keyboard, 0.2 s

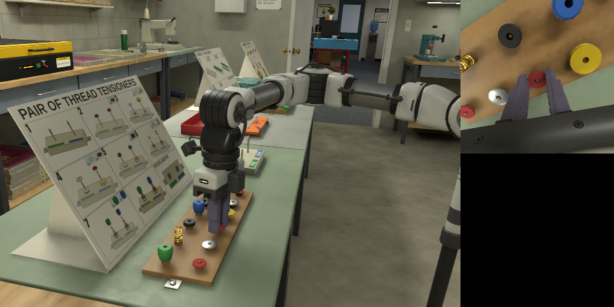R -11 369 672, -1 100 -1, 48 1 88, 22. Camera 399, 1 32 95, 100 -3 0

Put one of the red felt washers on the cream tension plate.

> d1 r13 w5 x6
